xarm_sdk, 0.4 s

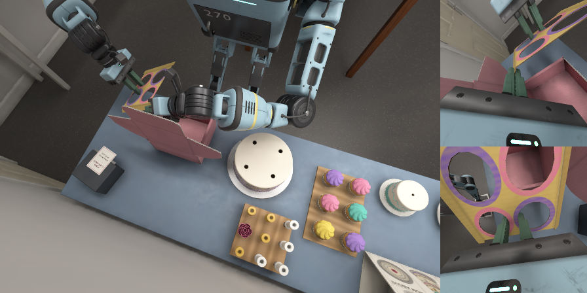R 405 -244 169, 7 46 -88, 100 0 8, 20. L 494 -139 231, 4 -84 -54, -57 42 -70, 1. Base. Camera 732 191 819, -31 -13 -94, -33 94 -2
right.set_servo_cartesian([404.5, -244.1, 169.5, 174.5, -27.5, 92.7])
right.set_gripper_position(153)
left.set_servo_cartesian([493.6, -138.5, 230.7, -127.5, -27.4, -157.8])
left.set_gripper_position(6)
base.move(0.0, 0.0, 0.0)

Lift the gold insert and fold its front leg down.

right.set_servo_cartesian([405.1, -241.7, 171.1, 174.2, -27.6, 93.0])
right.set_gripper_position(112)
left.set_servo_cartesian([489.4, -138.5, 225.7, -135.5, -41.0, -142.8])
left.set_gripper_position(2)
base.move(0.1, 0.0, 0.0)
